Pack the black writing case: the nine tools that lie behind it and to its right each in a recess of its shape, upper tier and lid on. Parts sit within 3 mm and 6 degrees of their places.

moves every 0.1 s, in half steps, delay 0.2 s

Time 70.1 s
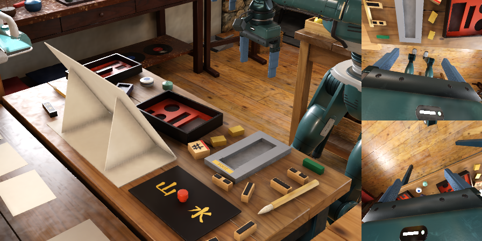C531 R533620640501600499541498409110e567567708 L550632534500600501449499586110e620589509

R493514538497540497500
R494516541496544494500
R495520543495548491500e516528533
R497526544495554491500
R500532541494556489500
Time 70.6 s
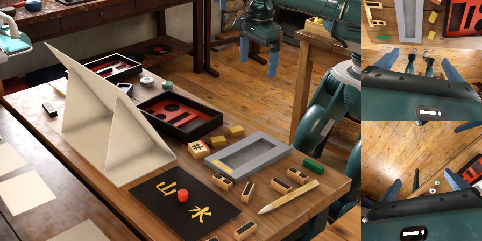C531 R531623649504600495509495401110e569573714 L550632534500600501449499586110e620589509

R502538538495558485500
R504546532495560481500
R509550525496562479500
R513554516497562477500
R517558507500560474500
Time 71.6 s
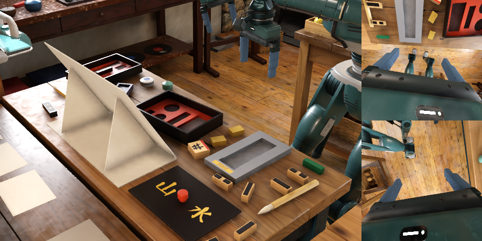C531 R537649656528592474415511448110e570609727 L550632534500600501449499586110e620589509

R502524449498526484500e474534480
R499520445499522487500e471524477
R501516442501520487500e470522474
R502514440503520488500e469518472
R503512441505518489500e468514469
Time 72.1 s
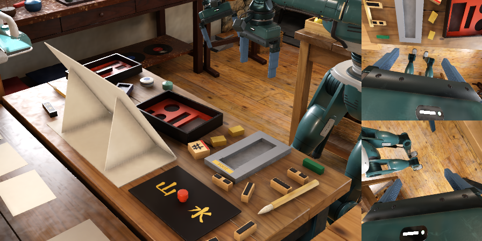C531 R538656642534588467408525470110e563618721 L550632534500600501449499586110e620589509

R503508441506516492500e465504466
R503506441508516492500e464496463
R504504445511516494500e466488466
R504504450512516497500e466480462
R502502455514516497500e468474463
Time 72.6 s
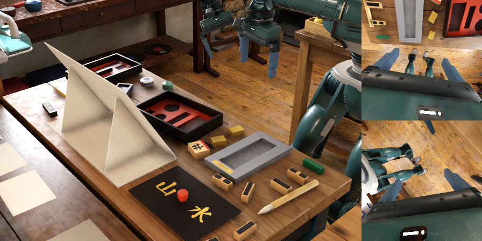C531 R539659627536587467407534487110e554619711 L550632534500600501449499586110e620589509

R500502459515516500500e470468463
R497500466516516503500e472466462
R495498472517516505500e475462466
R492498477518516508500e481456468 Le503496499
R489498485518518508500e485454470
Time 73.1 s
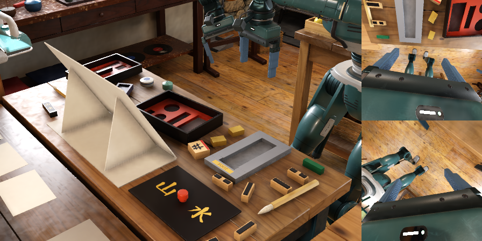C531 R539659617531592476406533505110e546611701 L550631534500600501449499586110e620588509

R485498489518518510500e489452474
R483496495517518511500e493450475
R479494498517520511500e496452479
R478492501515520511500e499456482
R478490506512518512500e503456484
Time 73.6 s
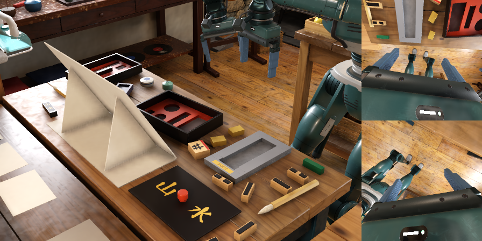C531 R535658615521597486406524524110e544600695 L550632534500600501449499586110e620588509

R476490510512518512500e504460486
R478490510512518512500e505460487
R478490510511516511500e507464490
R480490511509514510500e508468492
R482490512507512509500e507472494
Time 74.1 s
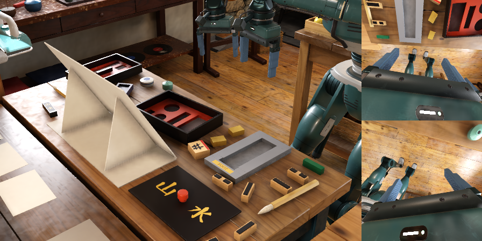C531 R529656617509599495410510542110e544589691 L550632534500600501449499586110e620588510

R485492509505510509500e506476496
R488494508504508506500e506482496
R491494507502506505500e505488498
R494496504503504503500
hold
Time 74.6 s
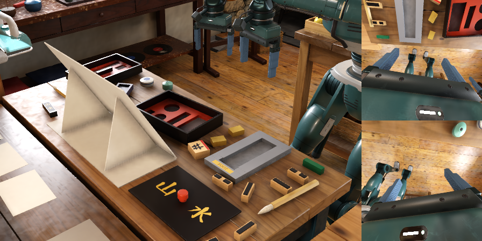C531 R525654619501600499414501551110e546582690 L550632534500600501449499586110e620588509

hold
hold
B503498500
B511492501
B523485502
B534478503
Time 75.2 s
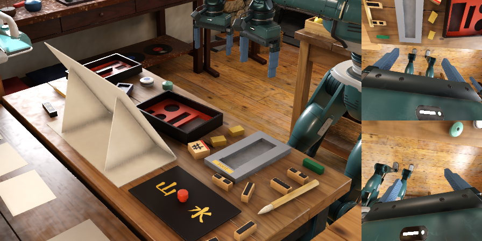C531 R524653619500600500414500552110e546582689 L550632534500600501449499586110e619588510

B543472503
B549468503
B551466504
B550467504
B547469504
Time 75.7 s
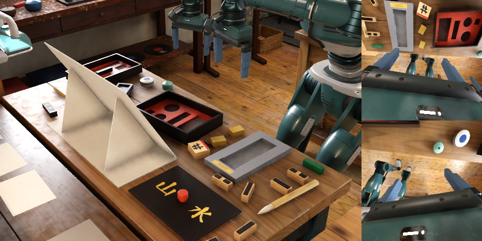C531 R499653619500600500414500551110e517582689 L526632534500600501448499586110e593588510

B541473503
B532478502
B522486501
B510494501
hold
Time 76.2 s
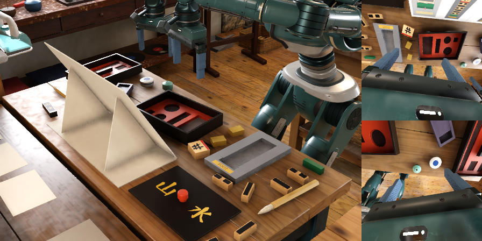C531 R473654619500600500413500550110e493582689 L501632534500600501447499585110e570588511

hold
hold
hold
hold
hold
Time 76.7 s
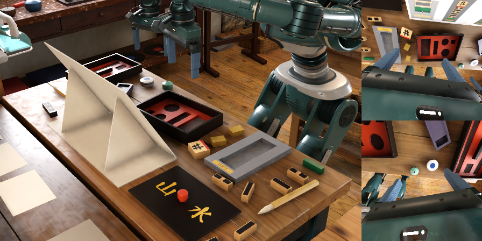C531 R472653619500600500413500550110e492582689 L500632534500600501447499585110e570588511

R489524515500500500460e496526516 L524502490500498500500
R477552534500500500460e493550527 L549504477500494500500
R470582546501500498460e492568534 L576504463500490500500
R468596545 L597504454500486500500
R478596532 L609506446500482500500
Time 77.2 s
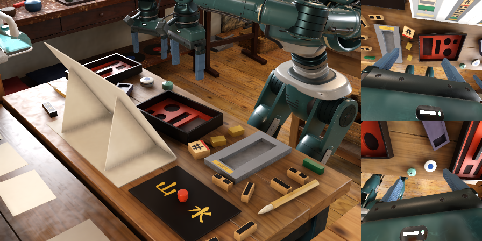C531 R470659622500600500413500549099e491587692 L505632532500600501446499584110e574589507

R489578515 L614508446500478500500
R498544504 L617508445501478498500
R500514500 L617508445501476498500
L617508445501476498500e623518476
Re501506503 L617508445500476500500e627520486
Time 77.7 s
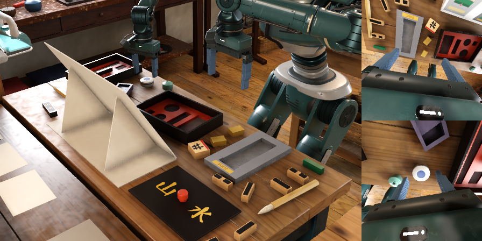C531 R465679629501600501413500549068e489598694 L533634519499600500433499574110e601592493

L616512447500478500500
L616520447501478498500
R500500500 L609530448499480497500
L598542452499484497500
L568550468501488498500
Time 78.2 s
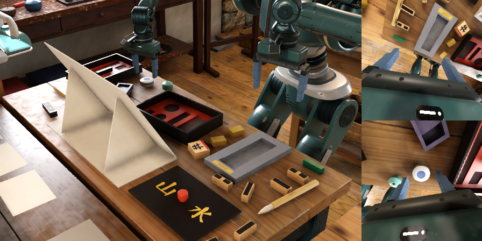C531 R465679629501600501413500549068e489598695 L563637506498600501419498558110e635600491

L538550481501492498500
L514532493
L503512497
hold
hold
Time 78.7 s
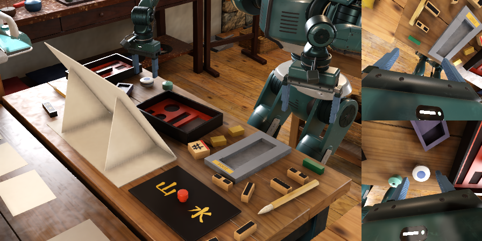C531 R465679629501600501413500549068e489598695 L579648499499600501414499550110e652607496

R503516499
R504532500
R504536502500502500500
R500528500
R500516500
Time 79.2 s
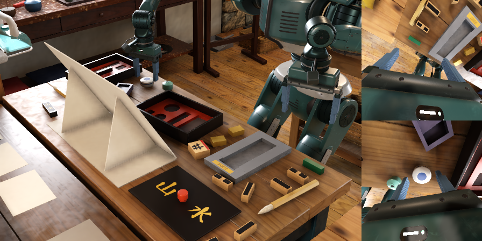C531 R466684629501600501413500549068e489600694 L579649499500600500414499550110e652607496

hold
hold
R500500500500500500460
R500500500500500500460
R500500500500500500460
R500500500500500500460
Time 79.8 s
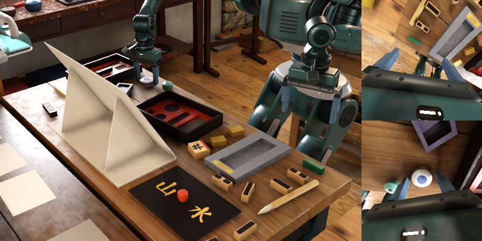C531 R466686629500600501413500550064e488601693 L579649499500600500414499550110e652607496

R500500500500500500460
R500500500500500500490
R500500500500500500490
R500500500500500500490
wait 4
R500480500
R502458496
R510434476
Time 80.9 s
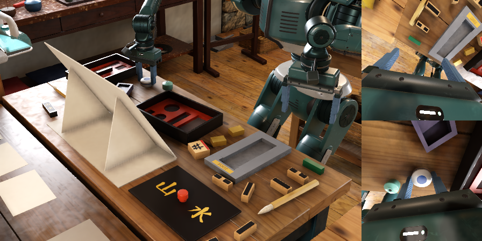C531 R466686629500600501413500550047e488601693 L579649499500600500414499550110e652607496

R524424449
R538434416500498500500e484462439
R547456398e479466415
R546478402e482476414
R538492416
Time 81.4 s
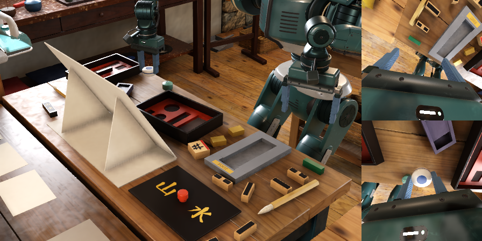C531 R472670616500600500413500549047e487593684 L579648499500600500414499550110e652607496

R534500425
R535502423
R543506408
R547510394
R541518409
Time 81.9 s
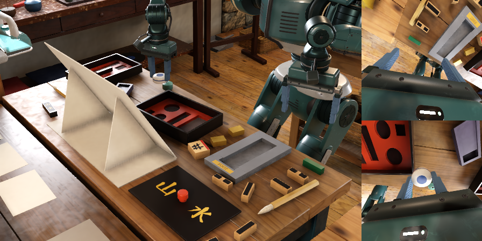C531 R481669596500600501413500549047e484591668 L579648499500600500414499550110e652608496

R529522436
R515516469
R504506491
hold
hold
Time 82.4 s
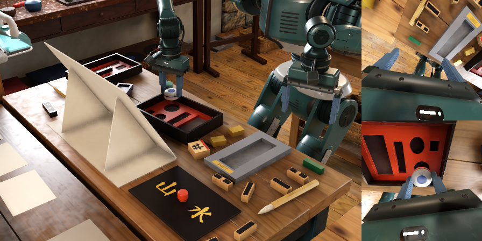C531 R490673577500600501413500549047e485594648 L579649499500600500414499550110e652608496

hold
R499516502e500502494
R499534502
R499544502501498498500
R497542501
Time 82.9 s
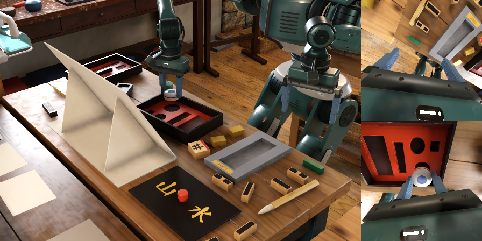C531 R490674577500600500413500549047e485594648 L579648499500600500414499550110e652607496

R500532500
R500520500499500502500
R500514500
R500512500
R500508500
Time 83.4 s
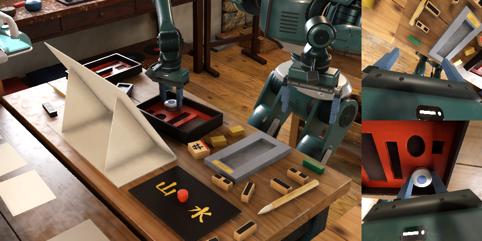C531 R490683577501600501413500549047e485599646 L579649499500600500414499550110e652607496

hold
hold
R500502500500500500513
hold
hold
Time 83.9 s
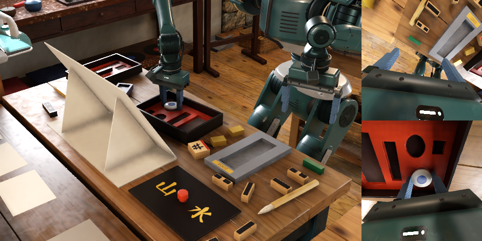C531 R490685577500600501413500549047e485600646 L579649499500600500414499550110e652607496

hold
R503492499
R503474499
R499456502
R497448507
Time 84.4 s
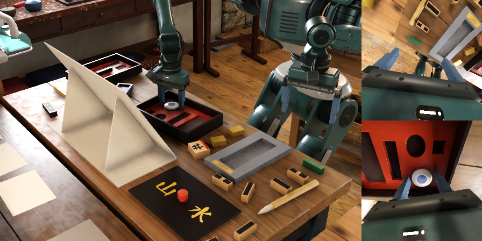C531 R490683577500600501413500549060e485598646 L579649499500600500414499550110e652607496

R496454529500500500496
R493466562
R490480585e496478585
R490490591
R491496583
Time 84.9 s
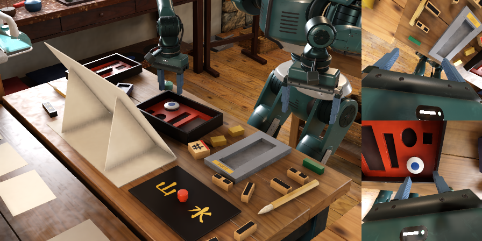C531 R489673586500600500413500549056e484593654 L579649499500600501414499550110e652607496

R493500573
R492504575
R490510591500502500500
R490520591
R495530569e516514561
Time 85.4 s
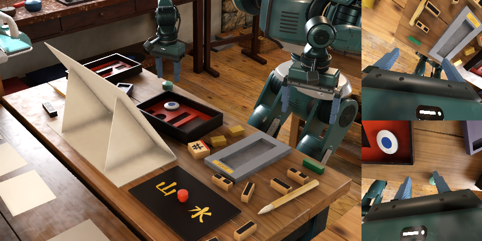C531 R486673610500600500413500549056e486593681 L579649499499600501414499550110e652607496

R497528538
R498514514
hold
hold
R500500500
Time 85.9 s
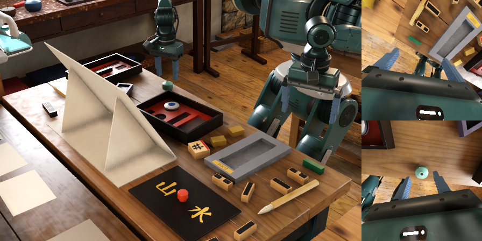C531 R485678620501600500413501549056e488595690 L579649499500600500414499550110e652607496

R500512500
R498530499
R498542499
R500538500
R500526500
hold
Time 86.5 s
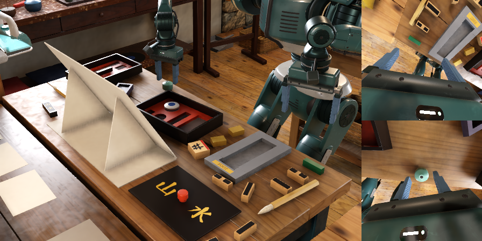C531 R485683620501600500413500549056e487597689 L579649499500600500414499550110e652607496

R500502500
hold
R500500500500500500460
R500500500500500500460
R500500500501500498460
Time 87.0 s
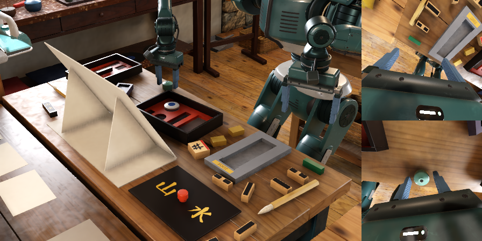C531 R485686620501600500413500549056e487599688 L579649499500600500414499550110e652607496

R500500500500500500460
R500500500500500500490
R500500500500500500490
R500500500500500500490
hold
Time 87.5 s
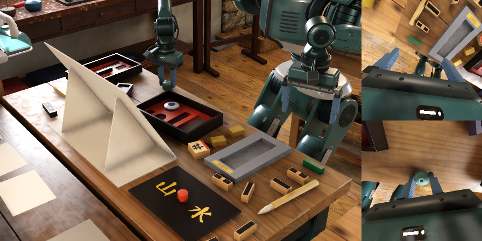C531 R485686620501600500413501549035e487599688 L579649499500600500414499550110e652607496

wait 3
R500480500
R500458496
R496436472
R496428444e493462454
R493440408e486462416
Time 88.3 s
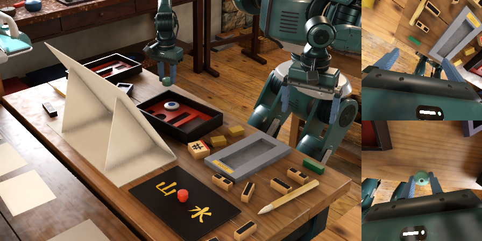C531 R485679618501600500413501549035e487596688 L579648499500600500414499550110e652607496

R492460386
R493482393500498500500
R492492410
R493500419
R493502414
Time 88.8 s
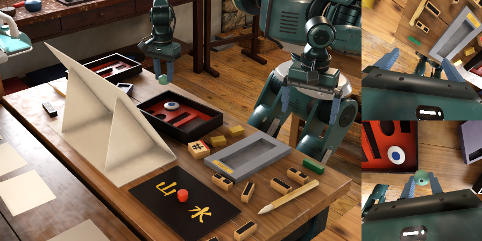C531 R483669595501600501413500549035e485591668 L579649499500600500414499550110e652607496

R491506398
R491510388
R494520402
R495524430499498502500
R497518466
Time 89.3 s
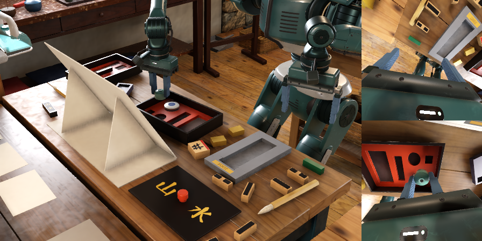C531 R481671570501600501413500549035e486595644 L579649499500600500414499550110e652607496

hold
hold
hold
R498516499
R498532499
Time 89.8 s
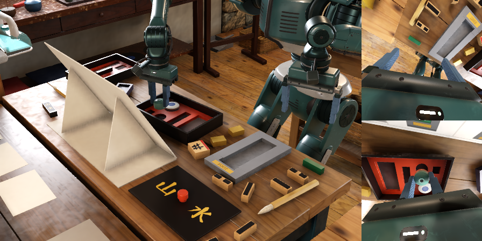C531 R481674563500600501412500548035e489598635 L579648499500600500414499550110e652607496

R498540499
R500538500
R500530500
R499520502
R497512501
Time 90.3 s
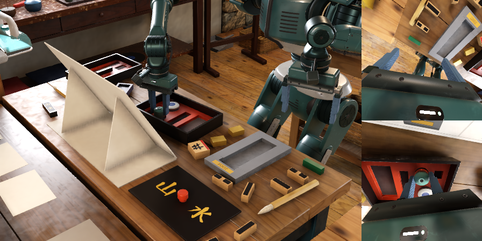C531 R481682563500600501412500548035e489602633 L579649499500600500414499550110e652607496

R500512500
hold
hold
hold
R500500500501502498512
